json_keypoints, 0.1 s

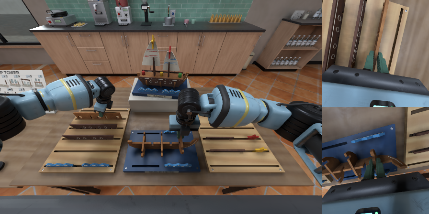R 423 -89 94, -1 0 -100, 0 -100 0, 7. L 586 341 54, 0 42 -91, 100 0 0, 12. Base. Head 0 47. Camera 178 0 546, 68 0 -73, 0 -100 0
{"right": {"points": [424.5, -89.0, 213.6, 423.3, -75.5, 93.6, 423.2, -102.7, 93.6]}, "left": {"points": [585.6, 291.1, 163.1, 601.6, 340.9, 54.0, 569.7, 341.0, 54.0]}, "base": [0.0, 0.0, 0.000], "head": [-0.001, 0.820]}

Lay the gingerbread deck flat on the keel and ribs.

{"right": {"points": [424.4, -89.1, 200.2, 423.3, -78.9, 80.2, 423.3, -99.3, 80.2]}, "left": {"points": [586.1, 291.0, 162.8, 596.2, 340.7, 53.6, 576.1, 340.8, 53.6]}, "base": [-0.1, 0.2, 0.000]}
